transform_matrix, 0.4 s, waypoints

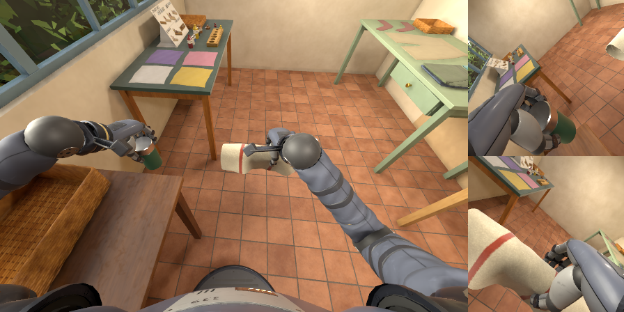R 494 -121 212, 18 -1 -98, 98 0 18, 52, tips 15 8 124, 21 75 126, 3 75 126, -13 72 121, -28 69 109. L 464 259 263, 14 -4 -99, -96 25 -14, 48, tips 15 -14 125, 21 -76 125, 4 -76 125, -13 -70 122, -27 -72 109. Base. Head 0 52. Camera 127 1 664, 62 0 -79, 0 -100 0
right matrix: -0.001 0.984 0.176 0.494 1.000 0.003 -0.008 -0.121 -0.008 0.176 -0.984 0.212; gripper: 0.052; thumb: 0.015 0.008 0.124; index: 0.021 0.075 0.126; middle: 0.003 0.075 0.126; ring: -0.013 0.072 0.121; little: -0.028 0.069 0.109
left matrix: -0.257 -0.957 0.136 0.464 -0.966 0.254 -0.036 0.259 0.000 -0.141 -0.990 0.263; gripper: 0.048; thumb: 0.015 -0.014 0.125; index: 0.021 -0.076 0.125; middle: 0.004 -0.076 0.125; ring: -0.013 -0.070 0.122; little: -0.027 -0.072 0.109
base: 0.000 0.000 0.000
head: 0.001 0.907

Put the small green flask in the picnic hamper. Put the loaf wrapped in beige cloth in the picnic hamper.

right matrix: -0.001 0.984 0.177 0.493 1.000 0.003 -0.008 -0.121 -0.008 0.177 -0.984 0.213; gripper: 0.038; thumb: 0.016 0.029 0.122; index: 0.020 0.062 0.123; middle: 0.004 0.067 0.124; ring: -0.012 0.070 0.121
left matrix: -0.257 -0.957 0.137 0.463 -0.966 0.254 -0.036 0.259 -0.001 -0.142 -0.990 0.264; gripper: 0.033; thumb: 0.016 -0.033 0.122; index: 0.020 -0.065 0.123; middle: 0.005 -0.069 0.124
base: 0.002 0.000 0.044
